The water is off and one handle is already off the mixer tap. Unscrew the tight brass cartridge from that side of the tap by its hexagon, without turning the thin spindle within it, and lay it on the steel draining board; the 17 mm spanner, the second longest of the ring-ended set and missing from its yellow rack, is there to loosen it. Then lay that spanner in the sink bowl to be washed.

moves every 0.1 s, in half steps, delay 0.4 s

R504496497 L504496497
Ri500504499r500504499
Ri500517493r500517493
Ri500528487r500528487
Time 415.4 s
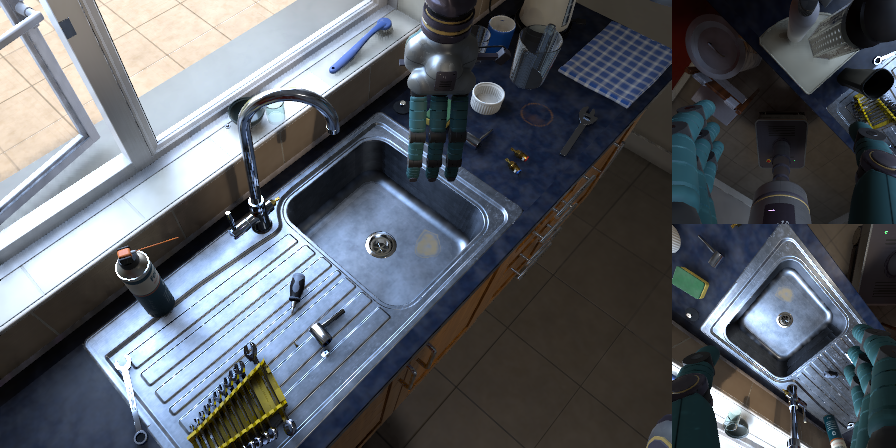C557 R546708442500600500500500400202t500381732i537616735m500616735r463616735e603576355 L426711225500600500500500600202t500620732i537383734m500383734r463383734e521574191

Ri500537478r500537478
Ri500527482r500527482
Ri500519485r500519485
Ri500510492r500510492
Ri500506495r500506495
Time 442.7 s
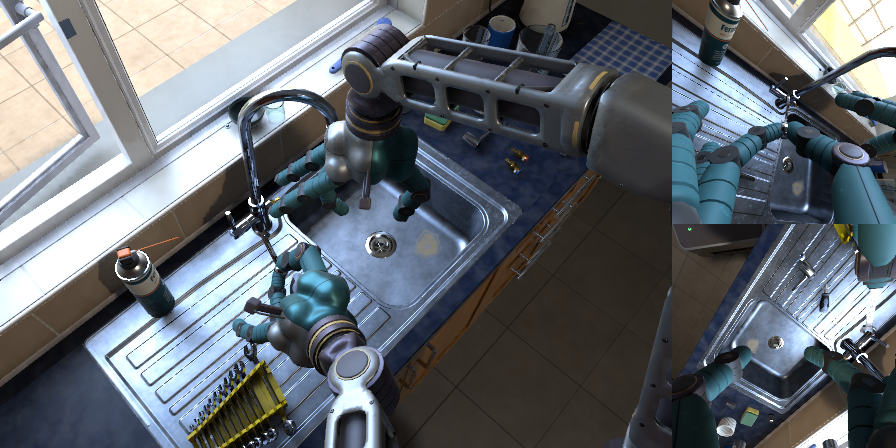C557 R518713396499600500401498516075t500437732i537664707m500541734r463664707e596600317 L476723369460557572544443569000t500515731i537375732m500490733r463376733e515635202

R597496542502524496500t500512500m500498500 L550494556469508522500
R599496543502524496500t500512500 L552494557469508522500
R600496541501522498500t500512500 L550496556471506521500
R599498543499522497500t500501500m500497500r500499500 L545498558474506521500
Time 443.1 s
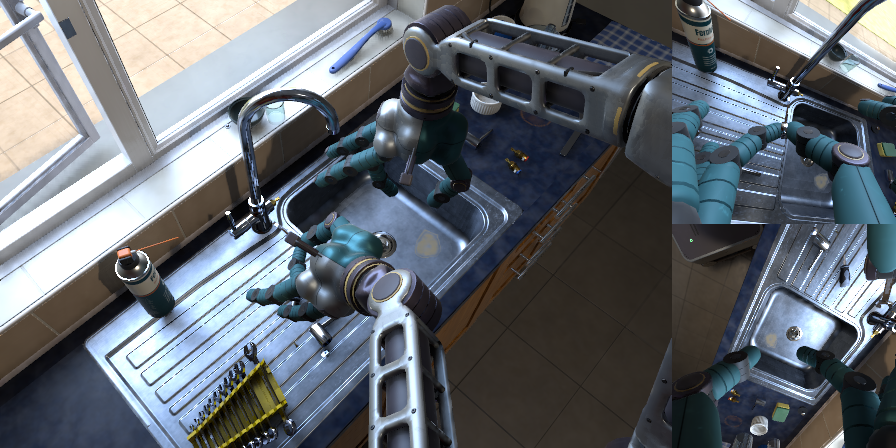C557 R539713406498600500406499533053t500451732i537664707m500532734r463664707e601599315 L486723381455567559555468577000t500515731i537375732m500490733r463376733e526634222

R597498542499524497500t500502499i500495504m500492498r500497503 L537502556476506521500
R597498542501524498500t500504500i500501500m500501500r500501499 L519506552480506517500
R599496543501524498500t500504499i500499500m500498499r500499500 L498514548489504513500
R597496539502522496500t500501500i500503497m500505501r500501499 L474520543
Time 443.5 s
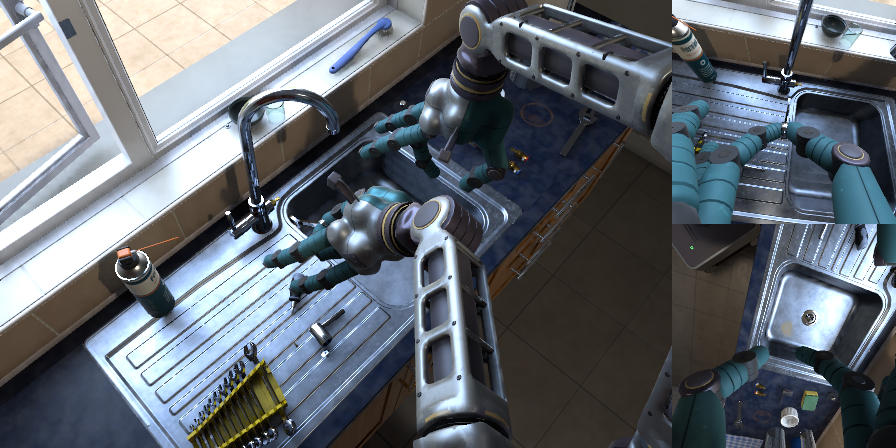C557 R560713416498600500413499549039t500463732i537664707m500530734r463664707e603599315 L496723394449573545562495578000t500515731i537375732m500490733r463376733e538641244

R588498538502520496500t500499500i500502499m500501500 L461526543503500504500
R574498531502518496500t500503499i500498502m500496499r500498502 L455526540
R556496522501514498500t500507498i500491508m500490497r500490508 L460524540
R533496510501508498500t500509498i500490508m500487496r500490508 L466518532t500482491i500501500m500522490
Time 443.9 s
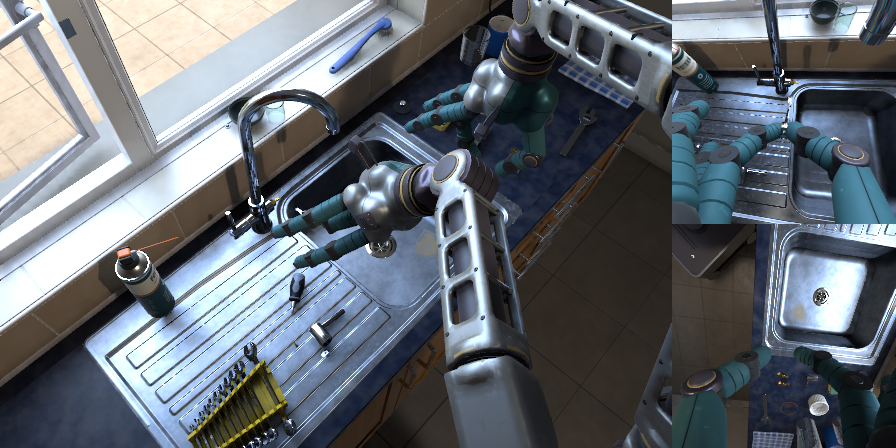C557 R580713426499600500423499564034t500465731i537662708m500528734r463662708e602600318 L497726405445574538565510576000t500515731i537375732m500490733r463376733e547653260

R514496503t500500501i500504497m500506502r500504496 L473512522
Rt500497502 L485504513
R500496496
L497496496504500504500
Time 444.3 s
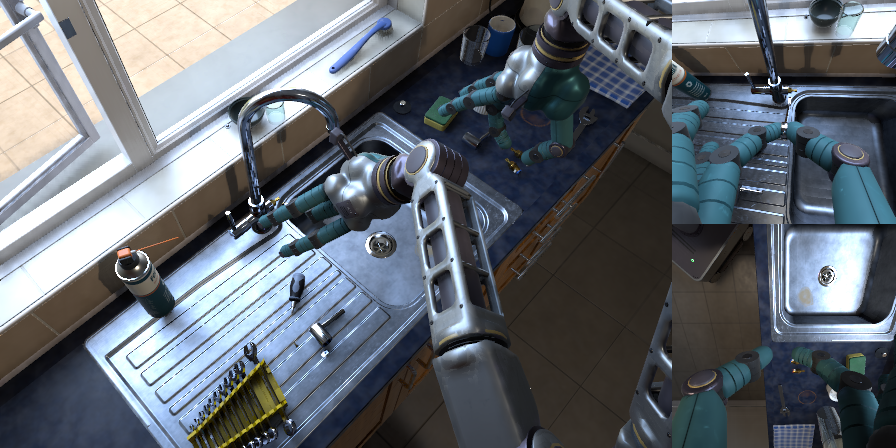C557 R593713432499600500430499571022t500470730i537657713m500520731r463656713e601602322 L488732413445575537565510576000t500515731i537376732m500490733r463376733e550667269

hold
Rr500501500
hold
hold
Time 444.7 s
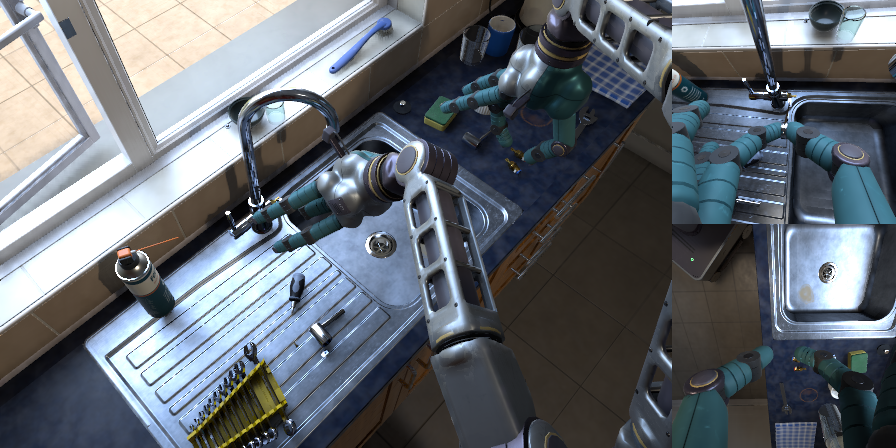C557 R593713432499600500430499571034t500468732i537664707m500530735r463663707e601602322 L486733415444574538565509576000t500515731i537376732m500490733r463376733e551670271

R502498496
hold
hold
R501496498
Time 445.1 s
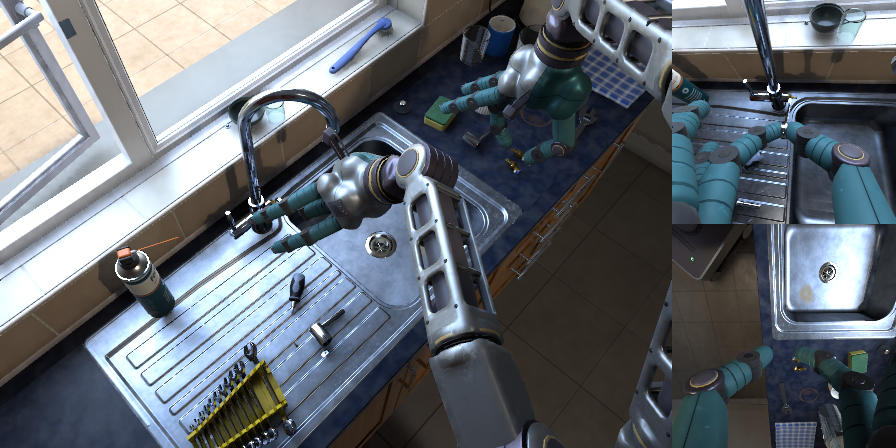C557 R593713432500600500430500571034t500467732i537664707m500530735r463665706e601602322 L486733415444573539565509576000t500515731i537376732m500490733r463376733e550669270

hold
hold
L501496498
L498498499
L495500502501502498500
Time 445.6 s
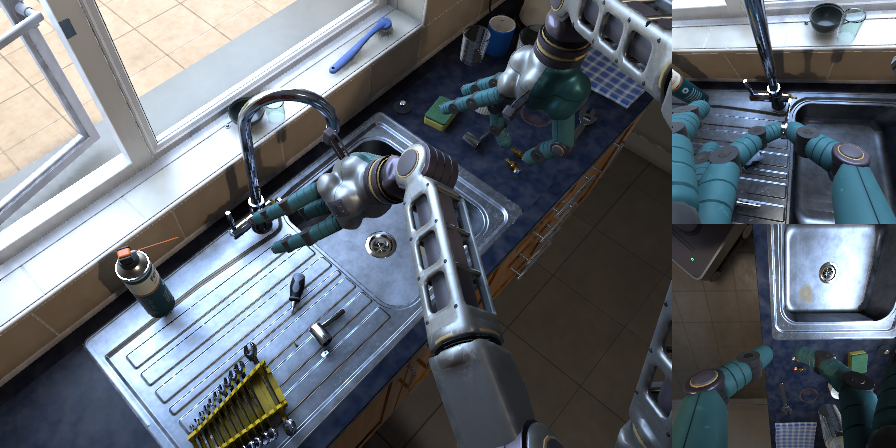C557 R592714432500600500430500571034t500467732i537664707m500530735r463665706e601602322 L486733415444573539565509576000t500515731i537376732m500490733r463376733e550669270

L489502504499502497500
L487502503499502497500
L491506504501502498500
L491502500503500499500
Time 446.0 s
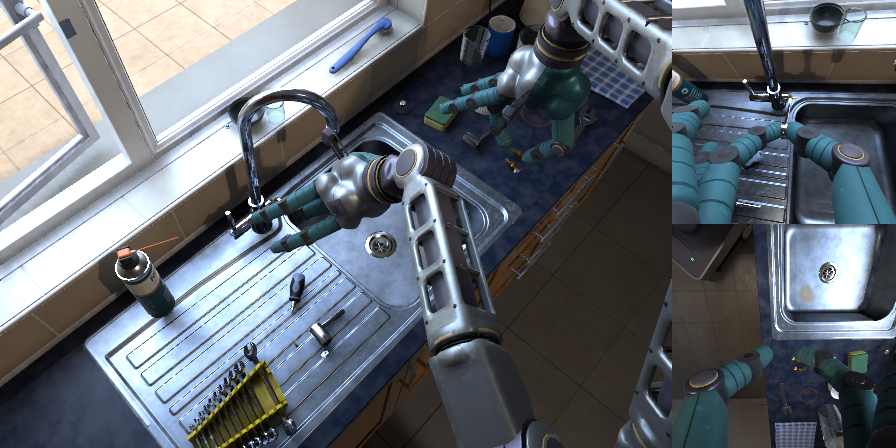C557 R592714432500600500430500571034t500467732i537664707m500530735r463665706e601602322 L485734416444573539565509576000t500515731i537376732m500490733r463376733e551670271

L496500498
L499496497
hold
hold
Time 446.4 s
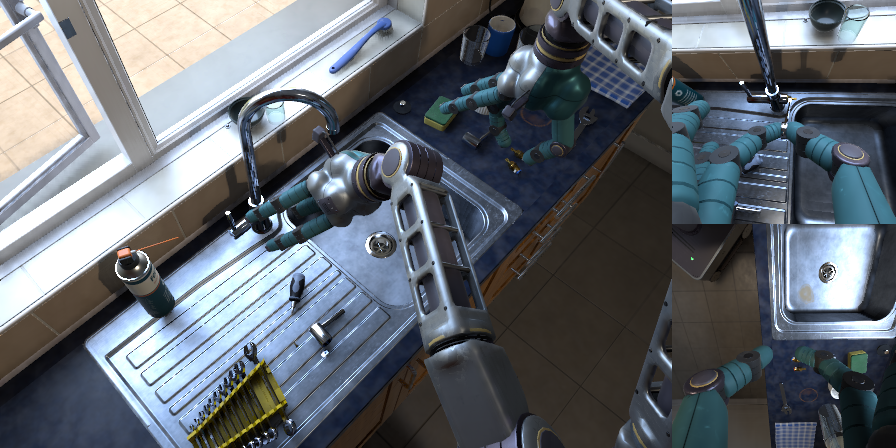C557 R592714432500600500430500571034t500467732i537664707m500530735r463665706e601602322 L482736417447575539566508575000t500515731i537376732m500490733r463376733e552676274

L500496496500500500500
hold
hold
L504502493503500504500
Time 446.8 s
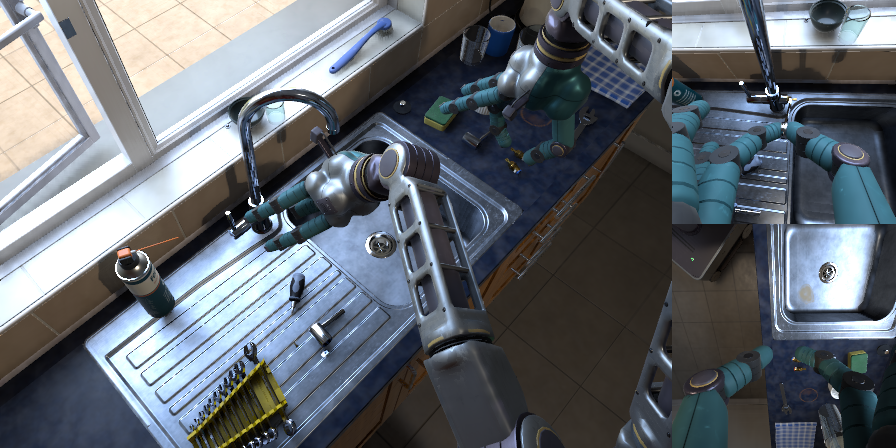C557 R592714432500600500430500571034t500467732i537664707m500530735r463665706e601602322 L482736418447575539566507575000t500515731i537376732m500490733r463376733e553677274

L503506490
L500508491503500504500
L499510497
L496512503502500501500
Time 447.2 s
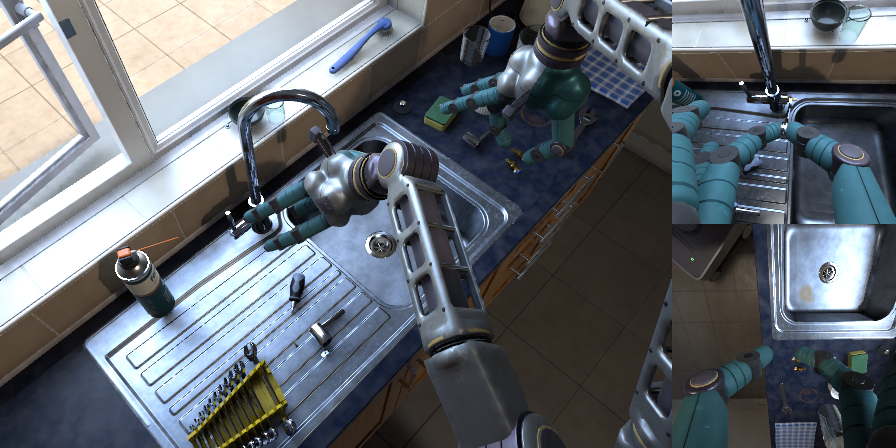C557 R592714432500600500430500571034t500467732i537664707m500530735r463665706e601602322 L482736417447575539566507575000t500515731i537376732m500490733r463376733e552676273

L493512505
L487516509506500505500t500485493m500526487
L486520511511500510500
L483526512512502513500t500487494i500499500m500523489
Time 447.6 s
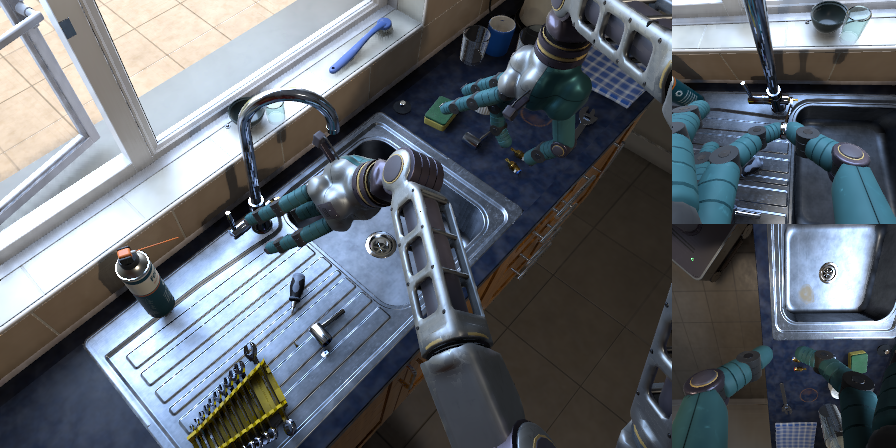C557 R593713432500600500430500571034t500467732i537664707m500530735r463665706e601602322 L482737417445573541566508575000t500514730i537376732m500490733r463376733e550674272

L491512509513502511500t500486494i500498500m500524489r500499499
L495508502511500510500
L495514502510500507500m500524489r500498499
hold
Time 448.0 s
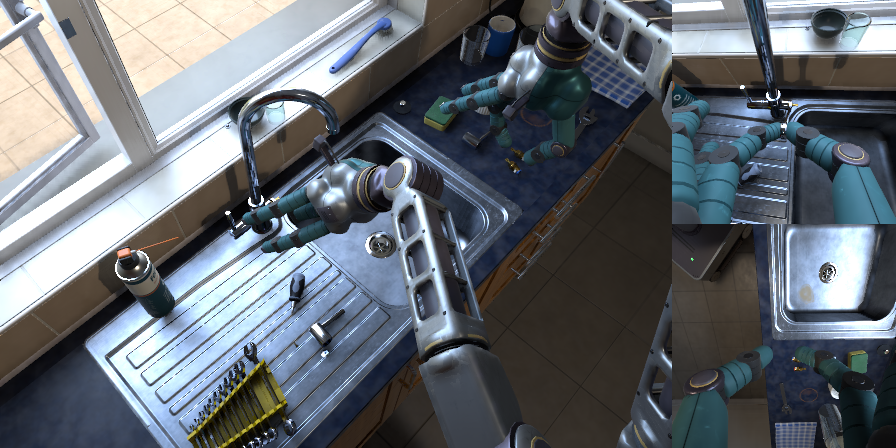C557 R592714432500600500430500571034t500467732i537663707m500530735r463665706e601602322 L479739419441567545565507575000t500514730i537376732m500490733r463376733e548672270

Lt500485493m500526488r500499500
R500498500 L494512504500500500500
hold
L497512501i500501500r500502501
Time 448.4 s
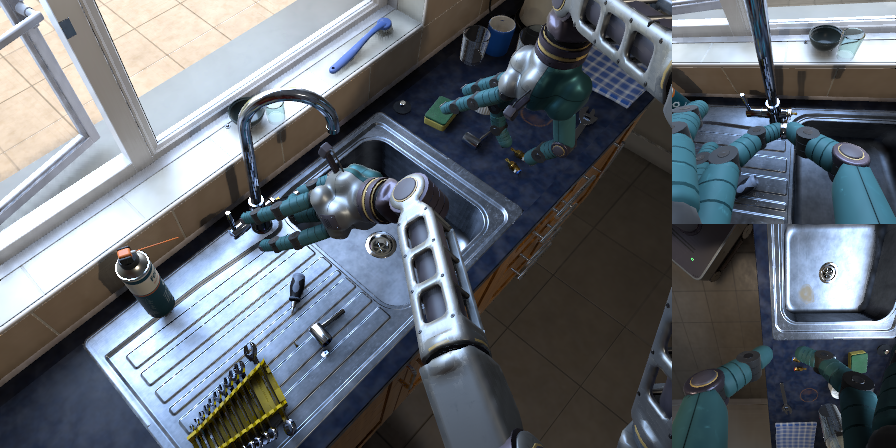C557 R593713431500600500430499571034t500467732i537663707m500530735r463665706e601602322 L479739420437561549565506576000t500514730i537374732m500490733r463375732e546669268

L504510496501500503500
L513508488
L515508487503500504500
L513508487503500504500
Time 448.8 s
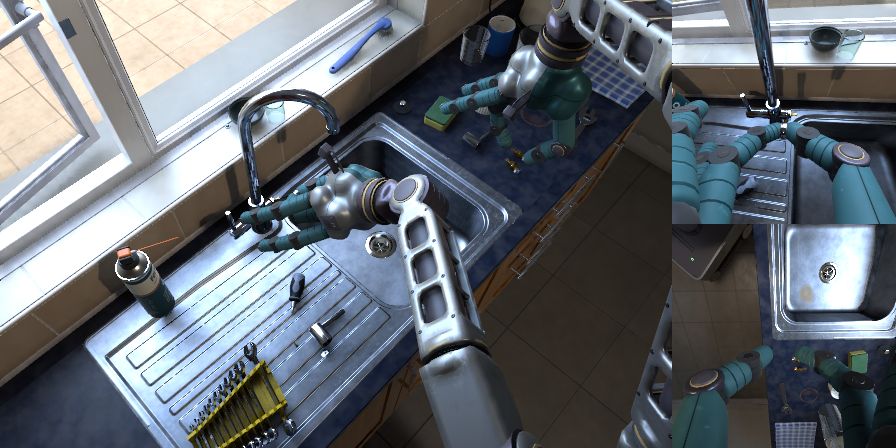C557 R593714432500600500430500571034t500467732i537663707m500530735r463665706e601602322 L479739420437561549565506576000t500514730i537375732m500490733r463374732e546669268

L513512487503500504500
L514514485
R502496496 L517518484502500501500
L521524481502500501500
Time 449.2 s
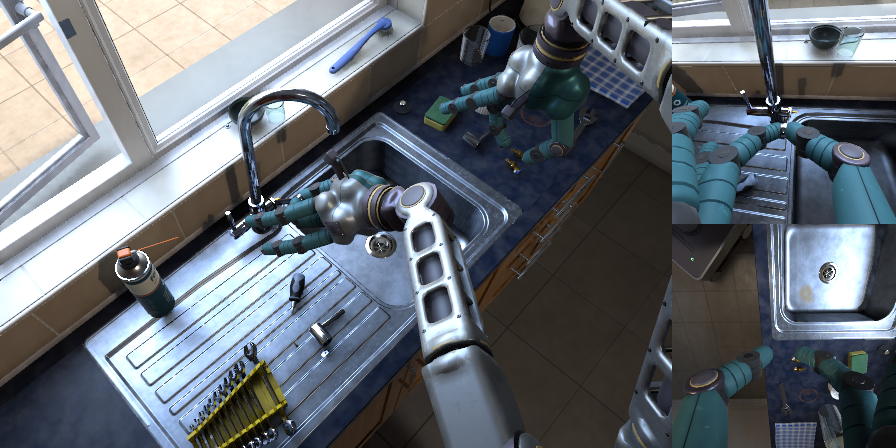C557 R592714432500600500430500571034t500467732i537663707m500530735r463665706e601602322 L481741418436559550565507576000t500514730i537375732m500490733r463376732e546665266

L524530479
L527534478500500500500
L528538476500500500500
L528542476499500502500
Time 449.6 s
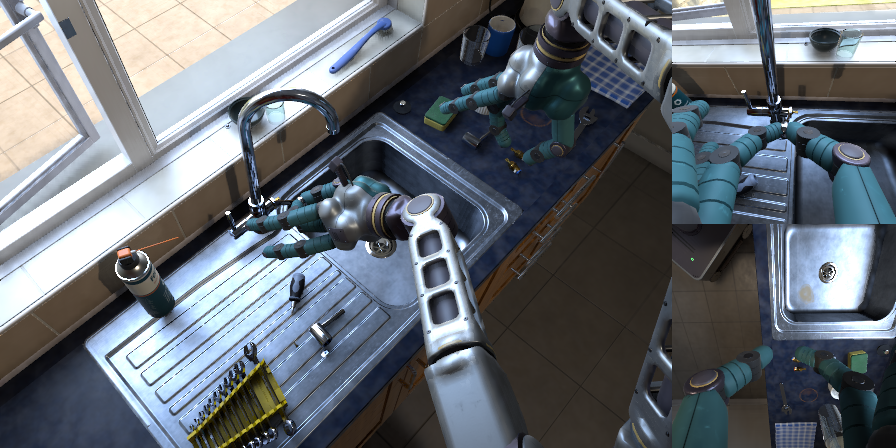C557 R592714432500600500430500571034t500467732i537663707m500530735r463665706e601602322 L482742417434555551564506576000t500515730i537375732m500491733r463376732e546662264

L529548474501500503500
L531556473501500503500
L531562473501500503500
L529566474501500503500
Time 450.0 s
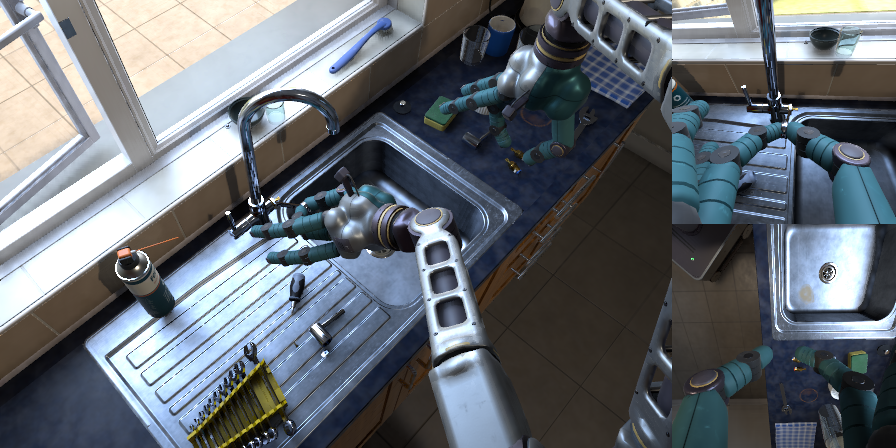C557 R592714432500600500430500571034t500467732i537663707m500530735r463665706e601602322 L484745415433552553564505576000t500515730i537375732m500491733r463376732e546660264

L526570475502500501500
L524572479502498501500
L521572481502498501500
R503498499 L517568484501500503500
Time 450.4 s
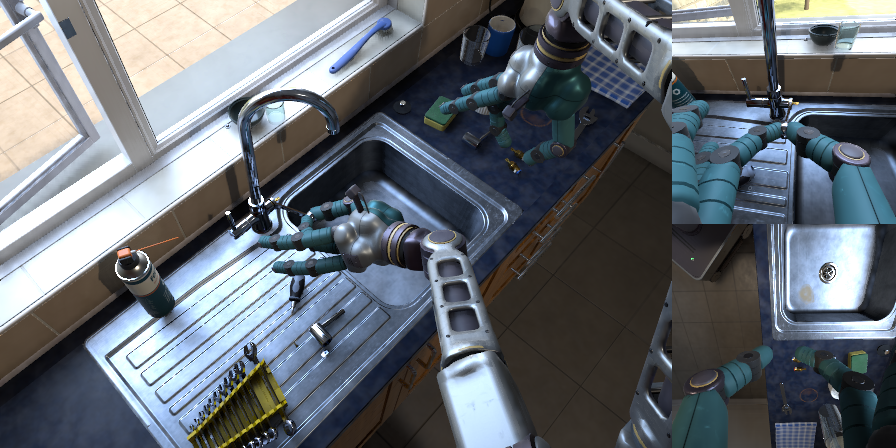C557 R592713432500600500430500571034t500467732i537663707m500530735r463665706e601602322 L487752412431546555564505576000t500515730i537375732m500491733r463376732e548660264

L512548490
hold
L504516496
hold
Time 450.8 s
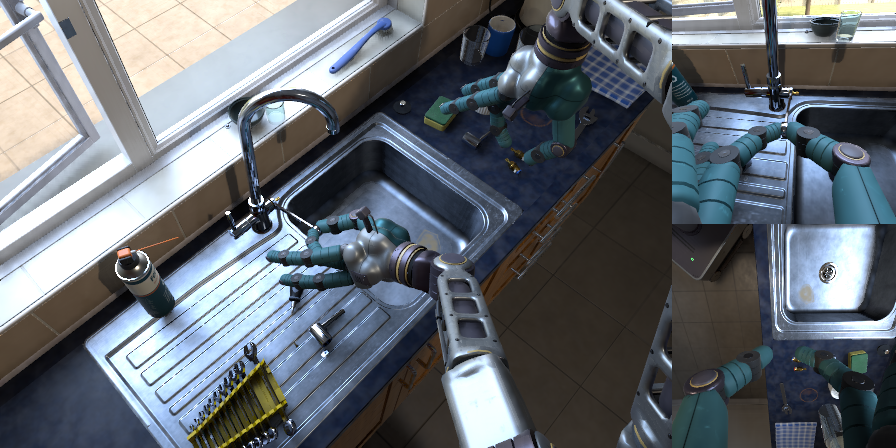C557 R592714432500600500430500571034t500467732i537664707m500530735r463665706e601602322 L490762409429541556563504577000t500515730i537375732m500491733r463376732e549664267

L504510497
L504494497
L503480499
L506476496
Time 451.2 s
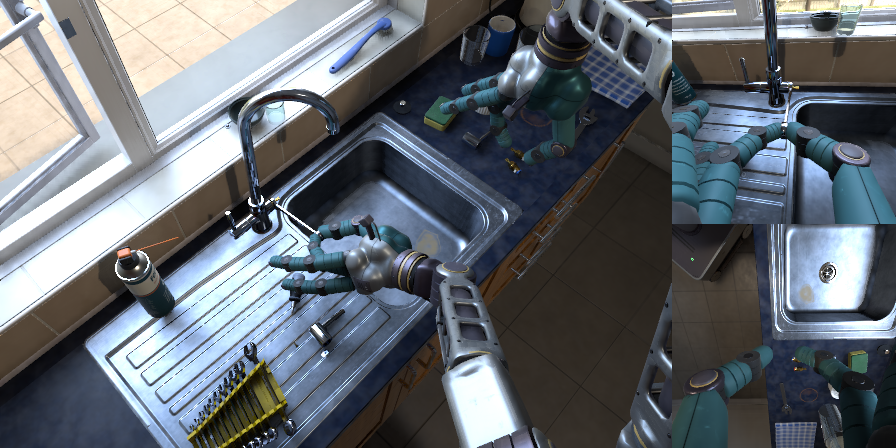C557 R593714432500600500430500571034t500467732i537663707m500530735r463665706e601602322 L490764409428541556564505577000t500515730i537375732m500491733r463376732e549665267

L508476493
L511486487
R502496496 L511490487
L510492489
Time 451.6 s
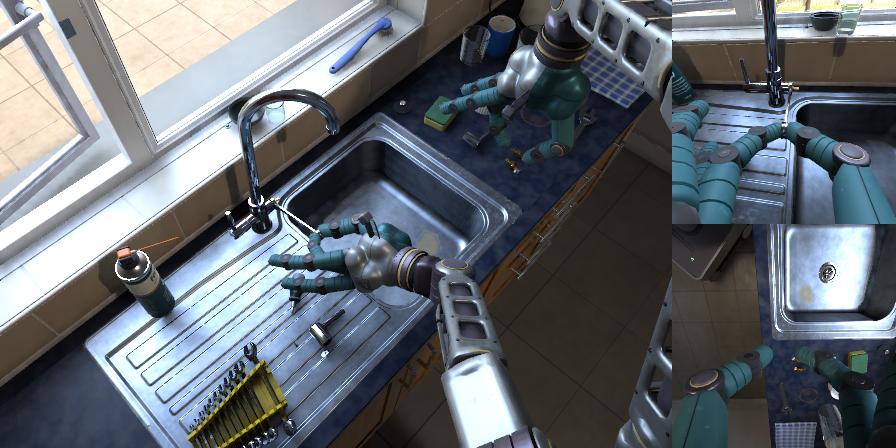C557 R592714432500600500430500571034t500467732i537664707m500530735r463665706e601602322 L490762409429543556564505577000t500515730i537375732m500491733r463376732e549663266

L508488493
L502476496
L496460504
L486438515
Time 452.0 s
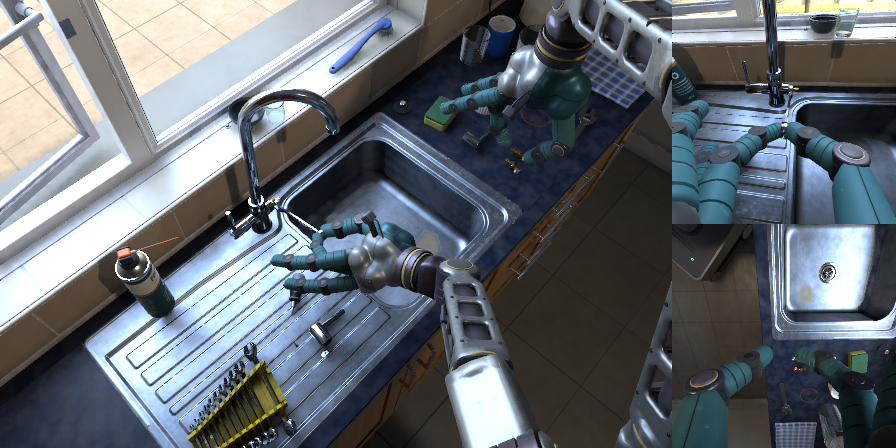C557 R592714432500600500430500571034t500467732i537663707m500530735r463665706e601602322 L492760407429543556564505577000t500515730i537375732m500491733r463376732e549660265

L477422524
L469416531
L461422537
L453426548
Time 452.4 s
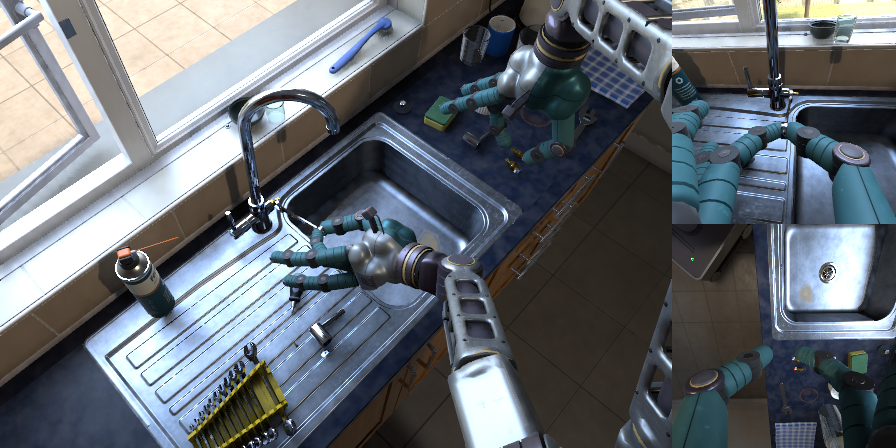C557 R592714432500600500430500571034t500467732i537663707m500530735r463665706e601602322 L491753408429543556564505577000t500515730i537375732m500491733r463376732e549657264

L447430556
L445442560
L446456558
L458470544
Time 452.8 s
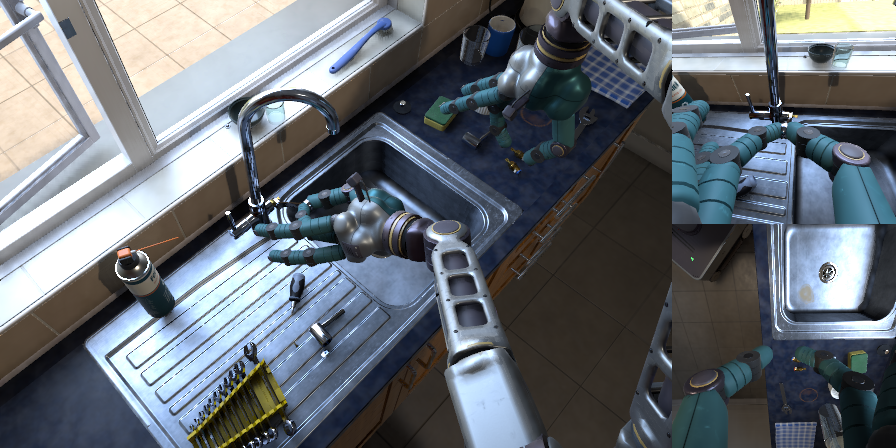C557 R592714432500600500430499571034t500467732i537663707m500530735r463665706e601602322 L484739415429544555563505577000t500515730i537375732m500490733r463376732e549656263

L479482521
hold
hold
hold
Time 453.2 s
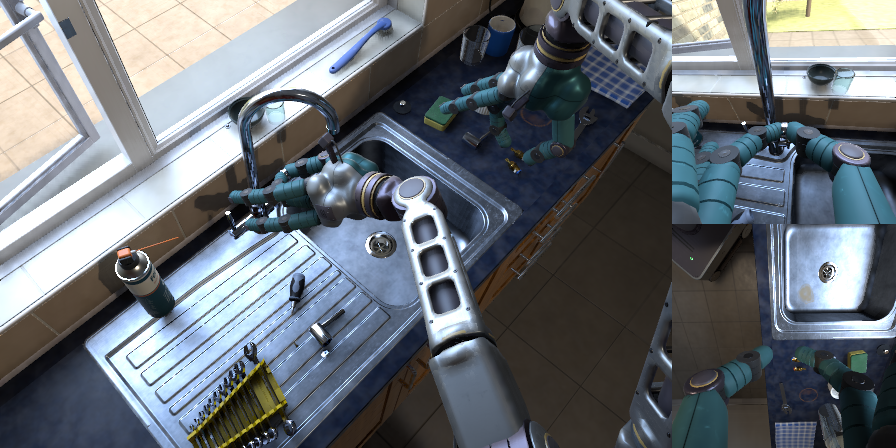C557 R592714432500600501430499571034t500467732i537664707m500530735r463665706e601602321 L471728429430546554563505577000t500515730i537375732m500491733r463376732e551672271

L500502500
L498506504
L498512504
L500514500
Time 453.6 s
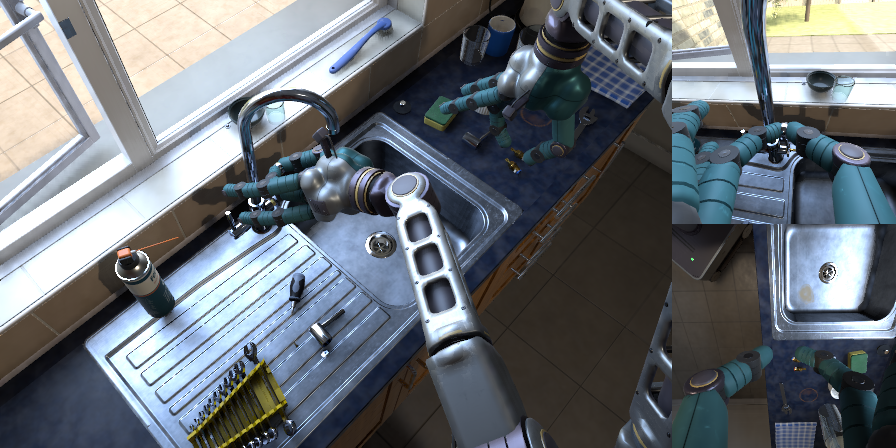C557 R592714432500600500430499571034t500467732i537664707m500530735r463665706e601602322 L470727429429544556564505577000t500515730i537375732m500491733r463376732e550672271

L517516479
L540522455
L553530439
L564550429
